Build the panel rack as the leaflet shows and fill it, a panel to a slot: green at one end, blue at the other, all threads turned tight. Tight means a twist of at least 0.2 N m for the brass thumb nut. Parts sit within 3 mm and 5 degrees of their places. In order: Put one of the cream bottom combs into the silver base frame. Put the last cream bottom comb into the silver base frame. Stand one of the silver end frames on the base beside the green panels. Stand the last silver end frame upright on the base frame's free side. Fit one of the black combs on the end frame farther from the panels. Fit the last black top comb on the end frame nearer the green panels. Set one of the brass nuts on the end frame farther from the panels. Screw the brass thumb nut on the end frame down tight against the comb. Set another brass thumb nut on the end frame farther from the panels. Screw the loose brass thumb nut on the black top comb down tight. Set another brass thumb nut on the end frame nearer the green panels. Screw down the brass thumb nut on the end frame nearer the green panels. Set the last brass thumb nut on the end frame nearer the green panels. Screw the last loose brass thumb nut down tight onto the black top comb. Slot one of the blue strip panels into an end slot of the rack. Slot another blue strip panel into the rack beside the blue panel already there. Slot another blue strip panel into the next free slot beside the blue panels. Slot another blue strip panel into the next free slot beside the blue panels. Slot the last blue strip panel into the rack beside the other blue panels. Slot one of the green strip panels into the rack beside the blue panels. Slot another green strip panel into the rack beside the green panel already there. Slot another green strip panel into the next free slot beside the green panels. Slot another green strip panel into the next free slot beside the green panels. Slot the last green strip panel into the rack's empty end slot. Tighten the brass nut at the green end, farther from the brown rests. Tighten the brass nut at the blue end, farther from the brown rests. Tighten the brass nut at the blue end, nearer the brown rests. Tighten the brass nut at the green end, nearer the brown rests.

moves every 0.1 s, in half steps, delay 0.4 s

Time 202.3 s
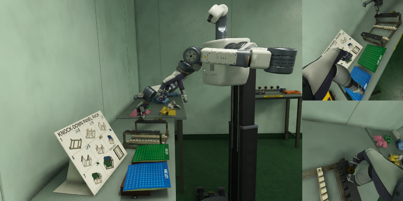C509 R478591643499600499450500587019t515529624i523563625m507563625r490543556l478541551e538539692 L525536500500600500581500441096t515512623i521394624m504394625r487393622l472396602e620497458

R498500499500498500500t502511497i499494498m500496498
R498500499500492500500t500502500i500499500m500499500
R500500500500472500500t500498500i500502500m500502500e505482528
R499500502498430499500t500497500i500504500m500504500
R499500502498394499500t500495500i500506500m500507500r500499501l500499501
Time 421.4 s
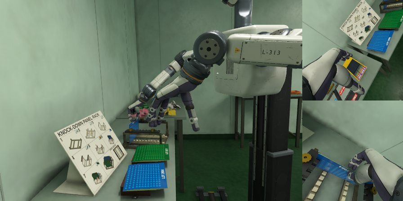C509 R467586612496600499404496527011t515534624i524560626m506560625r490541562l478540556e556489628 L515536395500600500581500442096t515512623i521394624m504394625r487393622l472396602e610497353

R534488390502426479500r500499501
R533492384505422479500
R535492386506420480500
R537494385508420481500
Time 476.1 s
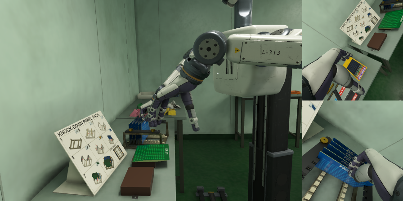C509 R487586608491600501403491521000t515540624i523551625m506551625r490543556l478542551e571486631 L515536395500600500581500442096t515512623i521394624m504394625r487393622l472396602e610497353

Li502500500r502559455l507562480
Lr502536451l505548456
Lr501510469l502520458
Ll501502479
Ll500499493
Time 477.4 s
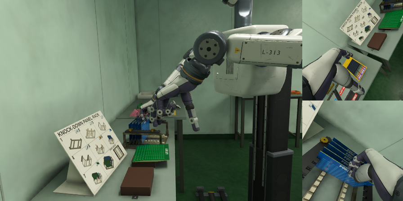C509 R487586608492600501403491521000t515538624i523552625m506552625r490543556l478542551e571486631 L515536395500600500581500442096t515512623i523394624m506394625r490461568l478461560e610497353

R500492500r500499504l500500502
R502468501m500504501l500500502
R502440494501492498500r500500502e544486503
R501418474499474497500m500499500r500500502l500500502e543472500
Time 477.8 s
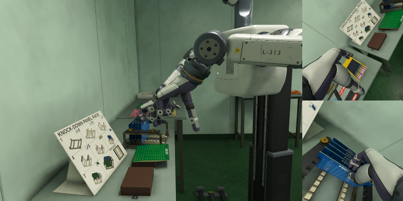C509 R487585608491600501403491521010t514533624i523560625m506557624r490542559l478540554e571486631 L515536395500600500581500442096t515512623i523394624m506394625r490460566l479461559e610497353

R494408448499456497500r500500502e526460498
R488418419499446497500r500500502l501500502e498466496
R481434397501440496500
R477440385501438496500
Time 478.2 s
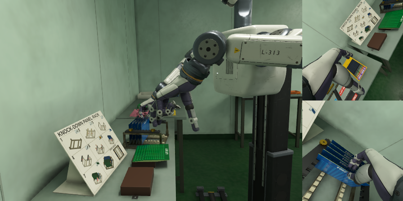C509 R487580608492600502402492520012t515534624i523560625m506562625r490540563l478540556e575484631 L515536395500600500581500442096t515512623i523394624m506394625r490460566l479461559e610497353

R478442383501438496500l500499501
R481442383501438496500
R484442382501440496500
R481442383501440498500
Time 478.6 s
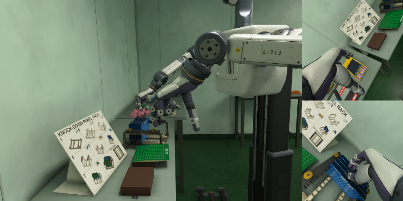C509 R485563593494600499401494486011t515534624i523560625m506560625r490540566l479540559e576478631 L515536395500600500581500442096t515512623i523394624m506394625r490460566l479461559e610497353

R479440382501438498500
R480442384502440497500
R483446394502444497500
R487456413501456498500e416528464
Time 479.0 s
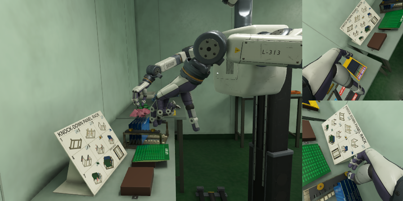C509 R481551570498600499416497446011t515534624i523560625m506560625r490540566l478539559e566480630 L515536395500600500581500442096t515512623i523394624m506394625r490460566l479461559e610497353

R490470440501468498500e438516470
R496484471500484500500e466504482
hold
hold
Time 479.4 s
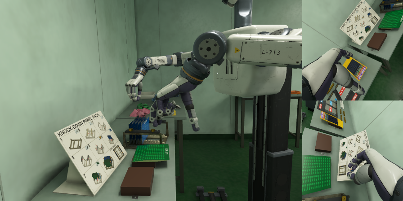C509 R478540547500600500444500417011t515534624i523560625m506560625r490540566l478539559e548490625 L515536395500600500581500442096t515512623i523394624m506394625r490460566l479461559e610497353

hold
hold
hold
B500500499
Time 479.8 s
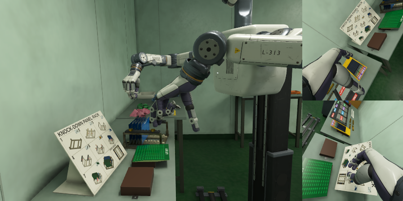C509 R476536538500600500457500410011t515534624i523560625m506560625r490540566l478539559e540491621 L515536395500600500581500442096t515512623i523394624m506394625r490460566l479461559e610496353

B500501495
B501502487
R500500500 B501503478
B501505469
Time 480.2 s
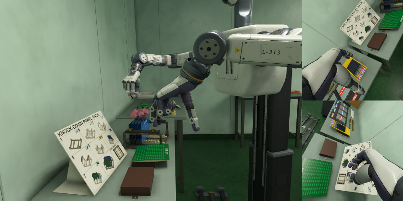C509 R476536539500600500457500410011t515534624i523560625m506560625r490540566l478539559e540491621 L515536395500600500581500442096t515512623i523394624m506394625r490460566l479461559e610496353

B502506462
B503507455
B502508449
B502510443
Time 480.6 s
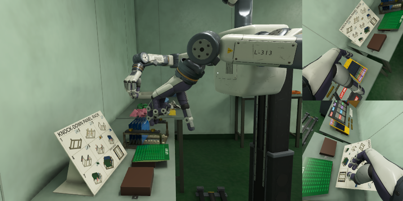C509 R478536543500600500454500411011t515534624i523560625m506560625r490540566l478539559e545491623 L511536398500600500579500439096t515512623i523394624m506394625r490460566l479461559e605496352

B502511437
B501512431
B501513428
B501514424
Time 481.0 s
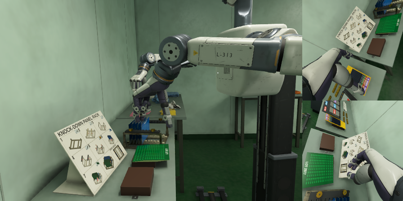C509 R485536557500600500442500418011t515534624i523560625m506560625r490540566l478539559e562491628 L498536409500600500570500429096t515512623i523394624m506394625r490460566l479461559e585496351

B500515422
B498515419
B498515418
B497515419
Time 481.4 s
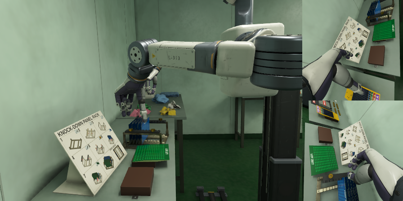C509 R501536577500600500426500432011t515534624i523560625m506560625r490540566l478539559e591491630 L483536429500600500554500416096t515512623i523394624m506394625r490460566l479461559e556497355

B496514421
B496514422
B494513424
B494512428
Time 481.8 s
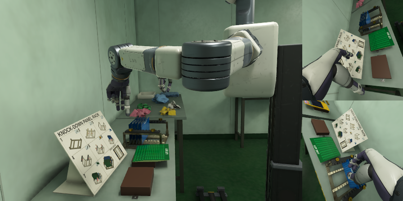C509 R526536594500600500412500452011t515534624i523560625m506560625r490540566l478539559e626491623 L472536456500600500531500405096t515512623i523394624m506394625r490460566l479461559e524497366

B494510433
B494509436
B495508443
B494507448
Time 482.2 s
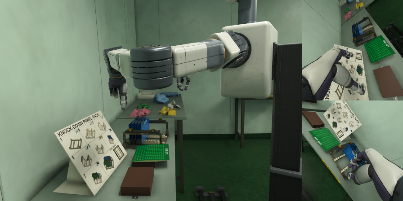C509 R555536605500600500403500475011t515534624i523560625m506560625r490540566l478539559e659491609 L469536483501600500508500400096t515512623i523394624m506394625r490460566l479461559e498497383

B495506456
B496504463
B497503471
B498503479
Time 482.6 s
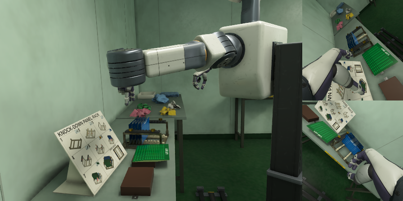C509 R581536608500600500400500495011t515534624i523560625m506560625r490540566l478539559e684491591 L474536505500600500488500401096t515512623i523394624m506394625r490460566l479461559e482497402

B498501487
hold
hold
hold
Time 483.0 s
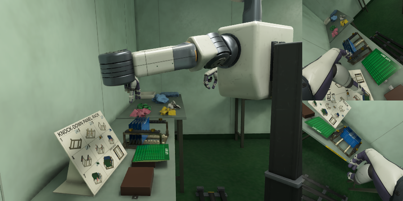C509 R598536607500600500400500506011t515534624i523560625m506560625r490540566l478539559e698491579 L479536518500600500476500403096t515512623i523394624m506394625r490460566l479461559e475496414

hold
hold
hold
L518522505496518502500t500495501i500508501m500506500
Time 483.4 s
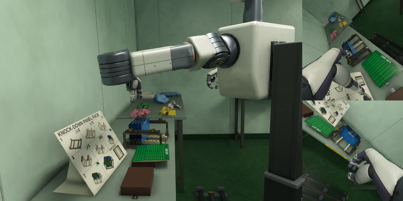C509 R601536607500600500400500509011t515534624i523560625m506560625r490540566l478539559e700491576 L480536521500600500474500403096t515512623i523394624m506394625r490460566l479461559e474496417

L539550514489540505500t500488501i500515501m500512500
L559578523483560508500t500487501i501514500m500512500
L569592530480572511500t500487500i501511500m500512500
L576600530483578515500t500488500i500512500m500512500
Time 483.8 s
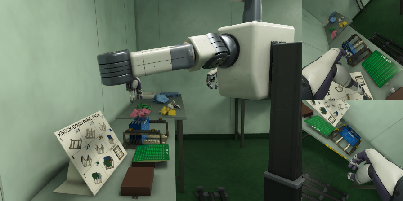C509 R601536607500600500400500509011t515534624i523560625m506560625r490540566l478539559e700491577 L480536521500600500474500403096t515512623i523394624m506394625r490460566l479461559e474496417

L578600527486580517500t500487500i500513500m500512500
L581600524488580518500t500488500i500512500m500512500
L581600524488580521500t500489500i500512500m500512500e518550602
L582604522491578528500t500490500i500512500m500512500e525546602
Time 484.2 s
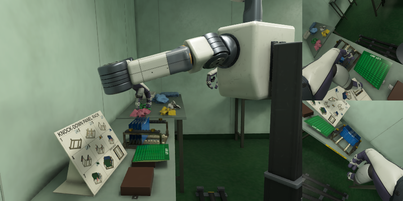C509 R601536607500600500400500509011t515534624i523560625m506560625r490540566l478539559e700491577 L490549524494599491441490420073t515498624i524411625m506408625r490460566l479461559e472506430

L580602521492572536500t500491500i500505500m500512500
L576600513494556552500t500490500i500505500m500505500
L570594507497536568500t500497500m500505500
L559582502502518579500t500496500
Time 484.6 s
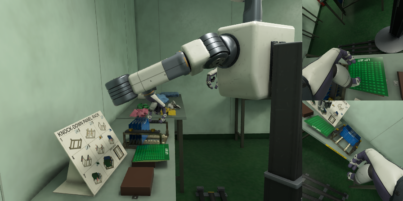C509 R601536607500600500400500509011t515534624i523560625m506560625r490540566l478539559e700491577 L505570529476597490410474465042t515483624i524427625m506424625r490460566l479461559e474518450

L550576501504506583500t500496499i500503499m500503499
L540576498506500579500t501484496i499508498m500507497r500499498l500500498
L530578499508500573500t500496499i500502499m500503499r500499500l500501500
L517576500505500559500t501490497i499505499m500505499r500499498l500500499
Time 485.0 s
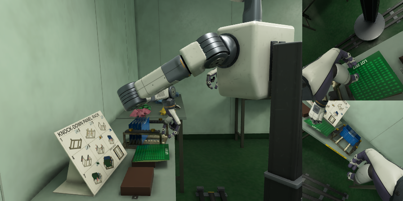C509 R601536607500600500400500509011t515534624i523560625m506560625r490540566l478539559e700491577 L519590533443582501418443503023t515472625i524435626m506434625r490460566l479461559e481527470

L506564499505500542500t499507502i500495501m501496502r500500501l500500501
L497540498501498523500
L497516498m500496501
L498504499500500500500
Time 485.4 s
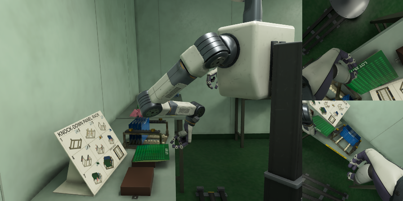C509 R601536607500600500400500509011t515534624i523560625m506560625r490540566l478539559e700491577 L526604533408540505460408503007t516462622i523441624m506440624r490460565l479461558e499539488

hold
hold
hold
L486502503
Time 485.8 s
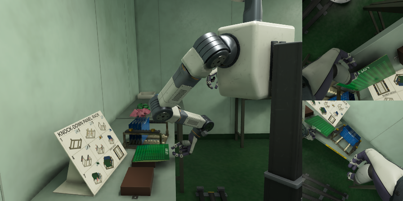C509 R601536607500600500400500509011t515534624i523560625m506560625r490540566l478539559e700491577 L526611533402520505480402501017t515468624i523437625m507437625r490460566l478461559e509544492

L472504505
L465504505
L469502503
hold
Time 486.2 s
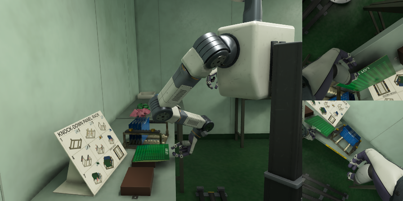C509 R601536607500600500400500509011t515534624i523560625m506560625r490540566l478539559e700491577 L526612533402521505479402501018t515469624i523436625m506437625r490460566l478461559e509544492

L494500501
hold
L500500500
hold
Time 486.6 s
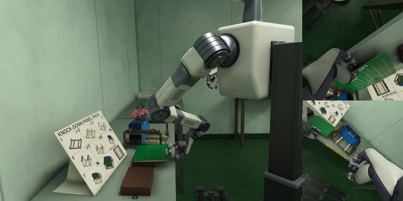C509 R601536607500600500400500509011t515534624i523560625m506560625r490540566l478539559e700491577 L521612534402521505479402501018t515469624i523436625m506437625r490460566l478461559e506543490

Lt500495500i500504500m500505500
hold
Lt500495500i500504500m500505500
Lt500496500i500504500m500505500
Lt500496500i500504500m500505500
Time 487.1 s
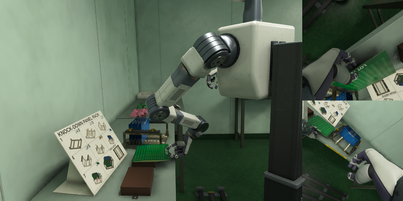C509 R601536607500600500400500509011t515534624i523560625m506560625r490540566l478539559e700491577 L520612534402521505479402501018t515469624i523436625m506437625r490460566l478461559e505543490

Lt500496500i500504500m500505500
Lt500496500i500504500m500505500
Lt500501500i500504500
Lt500501500i500505500m500500499
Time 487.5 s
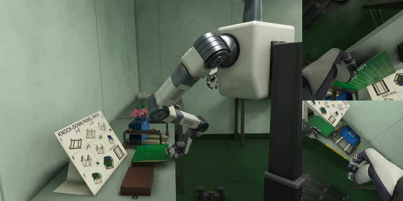C509 R601536607500600500400500509011t515534624i523560625m506560625r490540566l478539559e700491577 L520612534402521505479402501007t515464624i523441625m506443625r490460566l478461559e505543490

Lt501490497i499502499m500504498r500500499
Lt502481493i499505497m499507496r500500497l501500497
Lt503476491i498508496m499510495
L500486500500500490500t502479491r500500497
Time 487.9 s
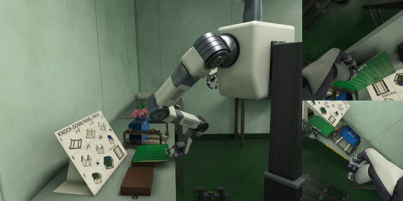C509 R601536607500600500400500509011t515534624i523560625m506560625r490540566l478539559e700491577 L520612534402521505479402501000t515462625i523446625m506447626r490460566l478461559e505543490

L497462501498500474500i498508496r500500497l501499498
L487438501499500458500i498509496m499511494l501499498
L480428501497500447500r500500497l500500498
L473424501496500442500m500511494l500500498e416440443
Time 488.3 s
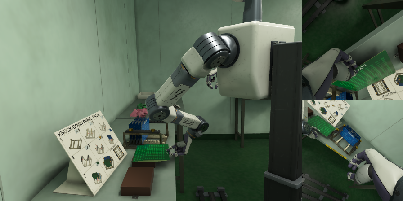C509 R601536607500600500400500509011t515534624i523560625m506560625r490540566l478539559e700491577 L520612534402521505479402501000t515459624i524447625m506448625r490460564l479461557e505543490

L464426502496500439500r500499497l500500498e422438437
L456430504496498439500
L449430504497498437500r500499498l500499498
L444432503497498437500
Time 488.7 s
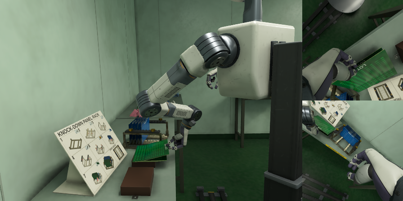C509 R601536607500600500400500509011t515534624i523560625m506560625r490540566l478539559e700491576 L518603534411545505455411502000t515458624i524447625m504447625r490460561l479460555e493536484

L438432506497496437500
L447430514500480447500r499499499l500499499
L465424527503452461500
L484422535504430476500
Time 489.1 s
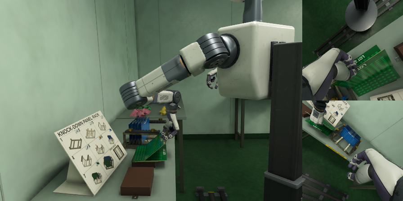C509 R601536607500600500400500509011t515534624i523560625m506560625r490540566l478539559e700492576 L512590534437578503423437504000t515458624i524447625m507448625r490459558l479460552e480524470

L491422538503420485500
L495426540504418491500
L496432545506418492500e492478497
L494442552507418493500
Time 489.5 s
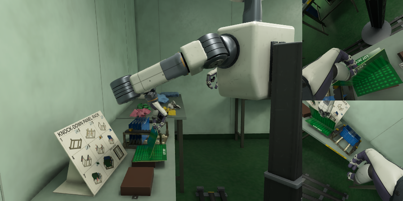C509 R600536607500600500400500509011t515534624i523560625m506560625r490540566l478539559e700492576 L503577536469595498405469491000t515459624i524447625m507448625r490458556l478458551e475518461

L494450559507416493500
L495462567509416494500
L495468574511418495500
L496476577509418497500
